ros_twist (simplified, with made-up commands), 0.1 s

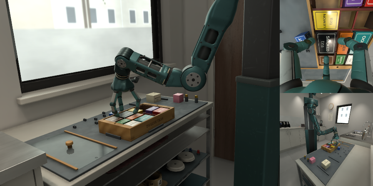R 371 295 74, 1 -1 -100, -100 9 -1, 71, tips 0 -44 152, 38 22 152, -37 21 152. Base. Camera -572 655 381, 88 -41 -22, -43 -90 -6

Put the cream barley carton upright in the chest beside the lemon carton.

twist: {linear: {x: 0.005, y: -0.005, z: 0.019}, angular: {x: 0.00, y: 0.00, z: 0.00}}
gripper: {position: 0.075}
thumb: {thumb_x: 0.000, thumb_y: -0.015, thumb_z: 0.000}
index: {index_x: 0.000, index_y: 0.000, index_z: 0.000}
middle: {middle_x: -0.021, middle_y: 0.010, middle_z: 0.000}
cmd_vel: {linear: {x: 0.000, y: 0.000}, angular: {z: 0.00}}
